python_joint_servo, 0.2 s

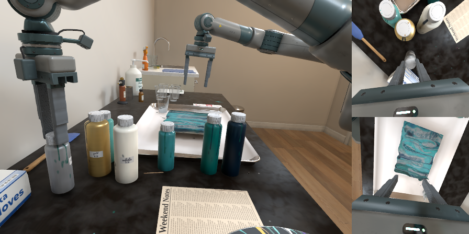R joints 98 -7 -83 59 -88 96 -72, 668 149 197, 5 4 -100, 66 75 7, 86. L joints 127 30 127 66 31 63 -143, 500 769 144, 0 0 -100, -96 -28 0, 35. Torso joints 579. Camera 36 850 325, 70 -65 -30, -67 -74 5
right.servo_j([1.717, -0.119, -1.442, 1.027, -1.537, 1.675, -1.263])
right.gripper.move(0.086)
left.servo_j([2.215, 0.531, 2.218, 1.145, 0.536, 1.107, -2.495])
left.gripper.move(0.035)
torso.move(0.579)

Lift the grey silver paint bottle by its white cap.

right.servo_j([1.717, -0.144, -1.446, 1.009, -1.550, 1.652, -1.133])
left.servo_j([2.221, 0.514, 2.215, 1.087, 0.523, 1.167, -2.482])
left.gripper.move(0.026)
